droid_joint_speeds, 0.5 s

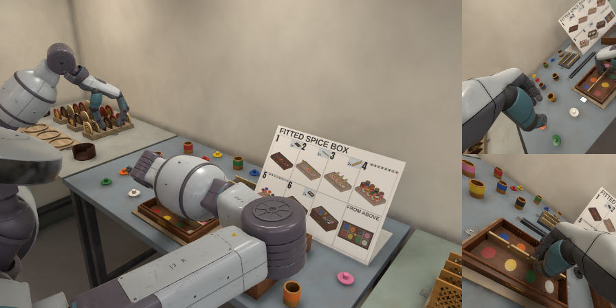R joints 131 2 -95 107 52 -84 91, 616 303 837, 6 1 -100, 95 31 6, 0, tips 22 47 153, 34 67 154, 8 66 154. L joints 5 75 76 115 88 -97 10, 496 620 1066, 0 0 -100, -100 0 0, 36, tips 21 -30 153, 30 -86 155, 6 -86 154. Torso joints 254. Base. Camera 238 -608 1511, 47 77 -43, 86 -51 1

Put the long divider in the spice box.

[-0.01, 0.00, -0.01, 0.00, -0.01, 0.00, 0.00, 1.00, -0.008, -0.058, 0.024, 0.005, 0.027, 0.010, 0.001, 0.028, 0.016, 0.00, 0.00, 0.00, 0.00, 0.00, 0.00, 0.00, 0.70, 0.000, 0.000, 0.000, 0.000, 0.000, 0.000, 0.000, 0.000, 0.000, 0.000, 0.000, 0.000, 0.000]
